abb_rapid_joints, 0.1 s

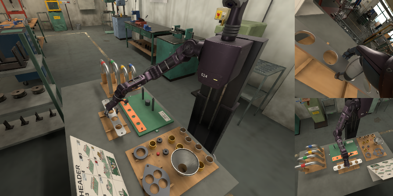R joints 14 45 -13 72 39 -46 12, 506 -426 63, 0 -1 -100, 98 -21 0, 50, tips 12 8 105, 20 71 105, 5 71 106, -8 35 48, -18 34 43. Torso joints 761. Base. Camera 785 266 741, -53 -60 -60, -76 65 1
MoveAbsJ [14.3,45.2,-13.1,72.3,39.1,-46.0,11.5], vmax, fine, tool0;
g_MoveTo 49.8;
Set_thumb [12.4,8.3,104.6];
Set_index [20.4,70.5,105.3];
Set_middle [5.5,70.8,105.6];
Set_ring [-8.0,34.5,47.8];
Set_little [-17.9,34.3,43.4];
Set_torso [761.2];
Set_base [0.0,0.0,0.0];

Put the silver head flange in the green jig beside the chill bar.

MoveAbsJ [-1.5,50.5,-6.3,89.9,36.9,-48.1,21.3], vmax, fine, tool0;
g_MoveTo 35.0;
Set_thumb [15.5,47.0,93.4];
Set_index [18.7,51.0,102.3];
Set_middle [5.0,50.1,100.1];
Set_ring [-8.0,34.7,47.4];
Set_little [-17.7,34.4,43.3];
Set_base [0.2,0.0,0.0];
